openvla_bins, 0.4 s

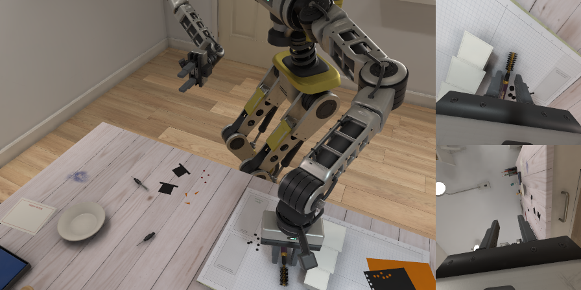R -108 -195 1009, -45 60 -66, 0 74 67, 40. L 139 236 683, 0 76 65, -99 -9 11, 28. Camera 666, -1 -74 -67

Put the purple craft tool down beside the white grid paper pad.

128 128 128 128 128 128 93 127 86 90 128 128 128 65
